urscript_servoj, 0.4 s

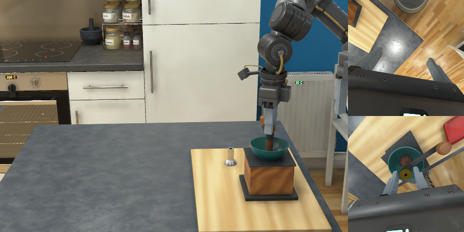R joints -30 136 39 129 -63 29 31, 406 -341 1105, 1 0 -100, -73 -68 -1, 37. L joints 159 -5 -138 94 -26 65 -162, 457 26 1259, 0 0 -100, 0 100 0, 110. Torso joints 736. Camera 1205 770 1623, -40 -85 -34, -90 43 -2
servoj([-0.5220, 2.3812, 0.6892, 2.2499, -1.0959, 0.4990, 0.5363]) # right
rq_move(170) # right
servoj([2.7678, -0.0887, -2.4036, 1.6367, -0.4465, 1.1280, -2.8263]) # left
rq_move(0) # left
set_torso([0.736])

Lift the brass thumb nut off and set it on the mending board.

servoj([-0.5281, 2.3763, 0.7001, 2.2525, -1.1019, 0.4938, 1.4554]) # right
servoj([2.7667, -0.0887, -2.4039, 1.6369, -0.4464, 1.1273, -2.8265]) # left
